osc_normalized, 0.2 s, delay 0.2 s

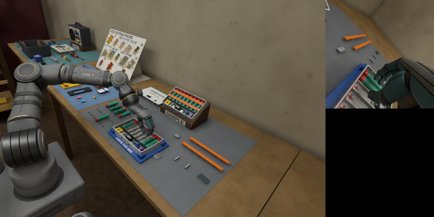R 417 -137 53, -1 -23 -97, 0 -97 23, 22, tips 13 22 104, 20 57 105, 6 56 105. Base. Camera 51 -585 508, 60 61 -52, 73 -68 6

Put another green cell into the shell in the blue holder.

[0.044, 0.286, 0.017, 0.085, -0.002, 0.001, 0.46, 0.000, 0.000, 0.000, 0.000, 0.000, 0.000, 0.000, 0.000, 0.000, 0.000, 0.000, 0.000]
